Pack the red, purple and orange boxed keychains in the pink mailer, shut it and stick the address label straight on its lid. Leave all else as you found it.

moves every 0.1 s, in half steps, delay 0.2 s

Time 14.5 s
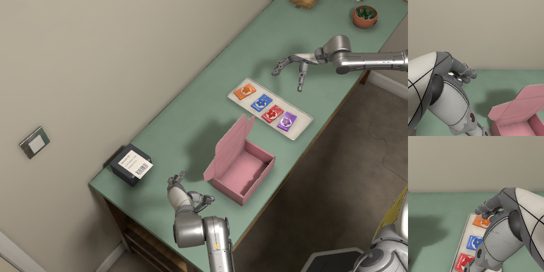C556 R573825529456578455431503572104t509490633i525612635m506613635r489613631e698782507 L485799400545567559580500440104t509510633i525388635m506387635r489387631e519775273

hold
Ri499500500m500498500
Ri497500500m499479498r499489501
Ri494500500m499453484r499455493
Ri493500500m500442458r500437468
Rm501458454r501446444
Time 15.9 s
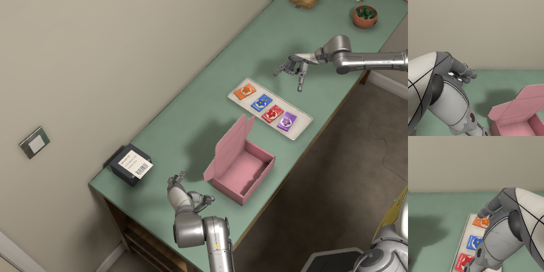C556 R573825529456578455431503572069t509492633i516607636m506547581r489544571e698783507 L486799400545567559580500440104t509509633i525389635m506388635r489388631e519776273

R502524499i500497498 L502522499t502490500i500510500m500511500r500511500
R502524499t500502498i500496499 L502524499t502490500i500510500m500511500r500511500
R502526499t501506500i500492500 L502526499t502490500i500510500m500511500r500511500
R502530499t501509500i500490500 L502526499t502490500i500510500m500511500r500511500
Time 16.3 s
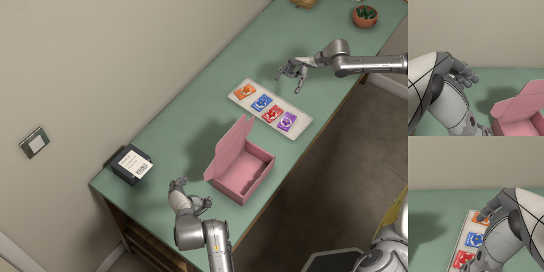C556 R573831529456578454431504572055t511502634i516598636m506547580r489544571e698786507 L485805400545567559580500440079t511496634i525402636m506402635r489401631e519779273

R502530499t502510500i500495500 L502522499t501491500i500505500m500505500r500505500
R502530499t501504500i500495500 L501522497t500497500i500504500m500505500r500505500
R501528497t500503500 L501524497t500498500i500504500m500503500r500503500
R501526497i500498500 L501524497t500498500m500502500
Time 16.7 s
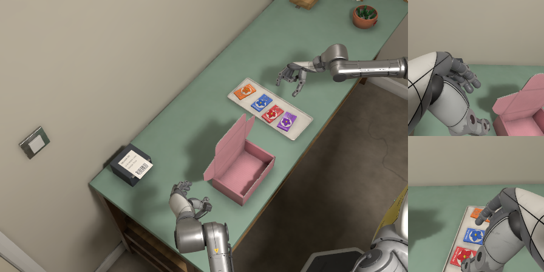C556 R573837529456578454431504572041t512510634i516589635m506547580r489544571e698789506 L485810401545567559580500440054t513484634i525414636m506414635r489414631e520782273

R501524496t501510499i501491499m500500498r500500499 L500522500t501487498i500508498m500504499
R501522496t500499500i500499500m501500500r500499500 L502522499t500499500i500500499m500501500
R499520496t500501500i500501500 L502524499
R499520496m500500501r500500501 L501524497
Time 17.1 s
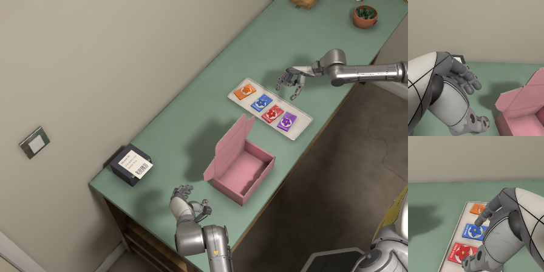C556 R573844529456578454431504572035t513515634i516585635m506547580r489544571e697793505 L485816400545567559580500440045t514479634i525419635m506417635r489416631e520785274

R499514496i500502500 L501518497m500499500
hold
hold
hold
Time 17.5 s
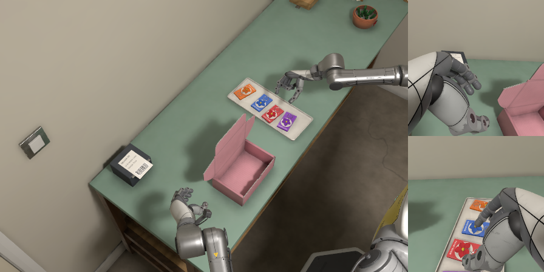C556 R572848529456578454431504572035t513516634i516586635m507547580r489543572e696796504 L485821400545567559580500440048t513481634i525417635m506418635r489416631e521788274

R502498499
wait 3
R492522494 L501498497
R480546490
R473558490500502500500
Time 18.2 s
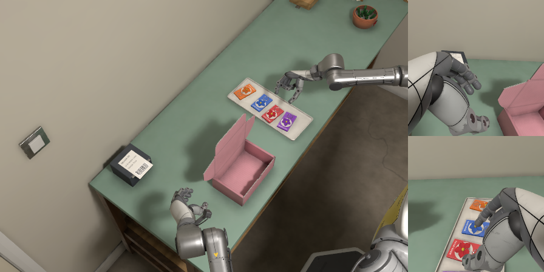C556 R572849529456578455431503572035t513516634i516586635m507547580r489544572e695797504 L485821400545567559580500440048t513481634i525417635m506417635r489416631e521788274

R473558490
R479554488 L502498499
R483546489
R488542489
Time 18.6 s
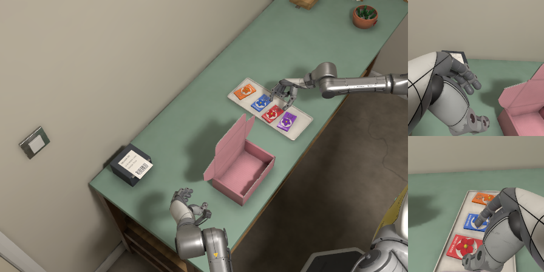C556 R566862527456577454431504573035t513516634i516586635m507547580r489544572e688807501 L485821400545567559580500440048t513481634i525417635m506417635r489416631e521788274

R492534490
R497520492
hold
hold
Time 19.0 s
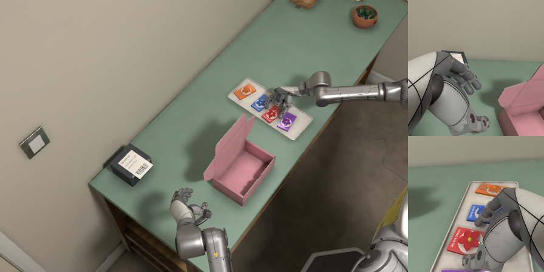C556 R564870525456577455431504573035t513516634i516586635m507547580r489544572e685811499 L485821400545567559580500440048t513481634i525417635m506417635r489416631e521788274

hold
R502500499t500501500i500498500
R502502499t501504500i500495500
hold
R501496497i500495500
R501476496t500499500i500499500
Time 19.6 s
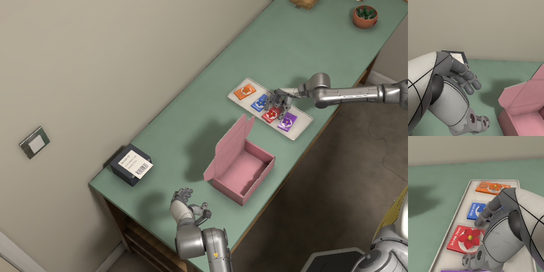C556 R563871525456578455432503573033t513517634i516584635m507547580r489544572e685812499 L485821400545567559580500440048t513481634i525417635m506417635r489416631e521788274

R499452492t500504500i500495500m500500499r500500499
R498432469500498500500t501510499i501491499m500500497r500500497
R493426443500496500500t501513498i501488498m500500496e511480509
R488436417500494500500t500512498r500500497
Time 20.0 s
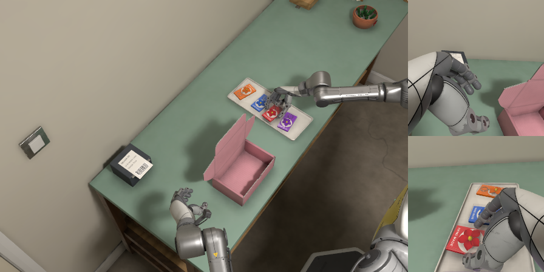C556 R563864523456578455432504573030t513518634i516581636m507547579r489544571e687810500 L485821400545567559580500440048t513481634i525417635m506417635r489416631e521788274

R486450405500492500500t501514498i501486498m500500497r500500497
R484462398498492501500t501513498m500500497r500500497
R481468396498494501500t501513498m500500497r500500497
R479474395498494501500t501514498m500500497r500501497
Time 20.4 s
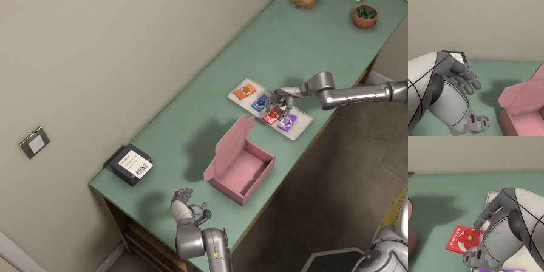C556 R560851505458578454429503570028t513520634i516580636m507547575r489544567e688811499 L485821400545567559580500440048t513481634i525417635m506417635r489416631e521788274

R475478397500492500500t501514498m500500497r500501497
R468482397500492500500t501514498m500500497r500501497
R462486401498494501500t501514498m500500497r500501497
R452492404498492501500t501514498m500501498e429532478
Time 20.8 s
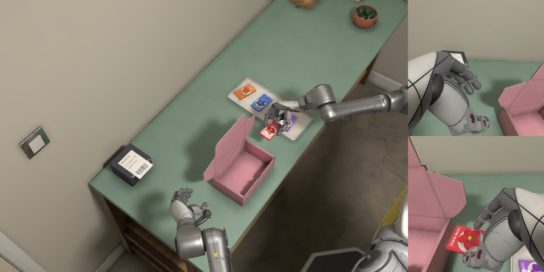C556 R555846482460578452426503567028t513519634i516580636m507547571r489545563e681819495 L485821400545567559580500440048t513481634i525417635m506417635r489416631e521788274

R443498410500492500500t501514498m500501498r500501499e420528477
R439510415500494500500t501513498m500501499r500501499e417530467
R438522424500494500500t501513498m500501499e421532462
R443532439500494500500t500513498e434530462
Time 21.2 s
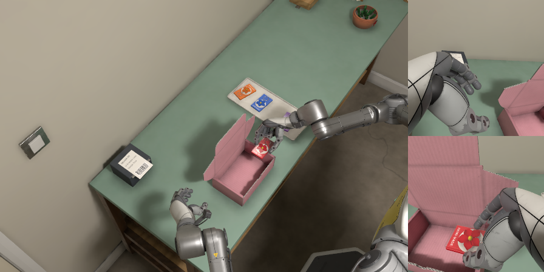C556 R543845462463578449422504563028t513520634i516580636m507548568r489546561e665827489 L485821400545567559580500440048t513481634i525417635m506417635r489416631e521788274

R449542456t500513498e447526463
R459552472t500513498
R466560482t500513498
R475562490499500503500t500513498
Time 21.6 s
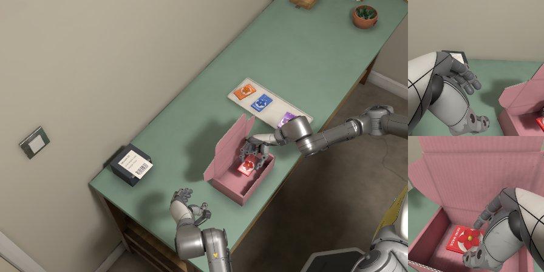C556 R530854449465578448420504560029t513520634i516580636m507549568r489546560e653833481 L485821400545567559580500440048t513481634i525417635m506417635r489416631e521788274

R485562493t500513498
R493552498t500513498
R500538500t500513498
R503520501t500513498
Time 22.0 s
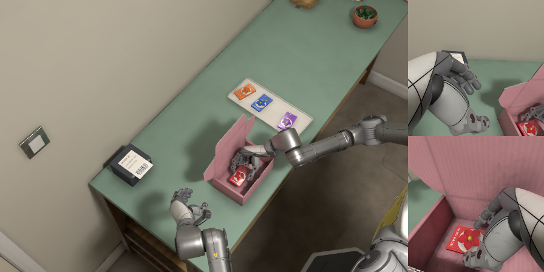C556 R525867447465578447420504560029t513520634i516580636m507549568r489546560e650838474 L485821400545567559580500440048t513481634i525417635m506417635r489416631e521788274

Rt500513498
Rt500513498
Rt500513498
Rt500510498i501490498
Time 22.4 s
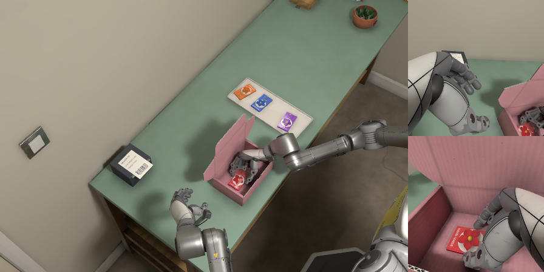C556 R524871447464577448420504560029t513519634i516580636m507549568r489546560e650839473 L485821400545567559580500440048t513481634i525417635m506417635r489416631e521788274

Rt500504500i500497500
R505498502t500501500i500501500
Rt500499500
Ri500501500
Rt500499500i500501500
R503494501t500498500i500503500
R505472502t500496500i500506500m500499504r500499503e494488515
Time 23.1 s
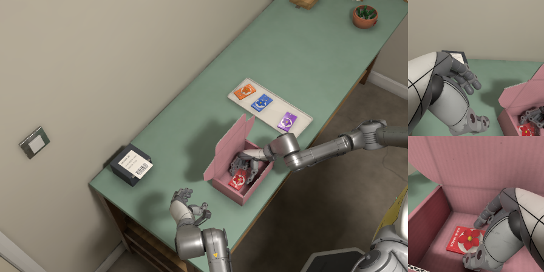C556 R524871447464577448420504560032t513517634i516581636m507549568r489546560e651839473 L485821400545567559580500440048t513481634i525417635m506417635r489416631e521788274

R510448503t500497500m500499506r500499506e496480525
R520436508t500499500i500502500m500500506r500499506e504476530
R528432514t500501500m500500507r500499506e512472534
R543430521m500500506r500499505e523468543
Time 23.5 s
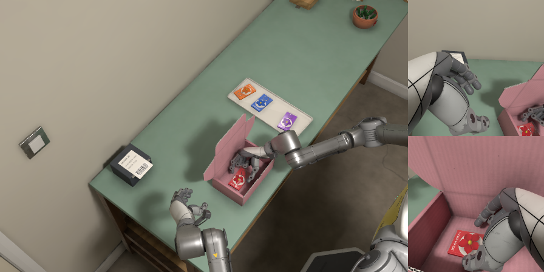C556 R526864447464577448420504560037t513514634i516587636m507548572r489545564e652836477 L485821400545567559580500440048t513481634i525417635m506417635r489416631e521788274

R556430534t500501500m500499505r500499504
R564442550500498500500
R568456563500496500500
R568470574499496498500
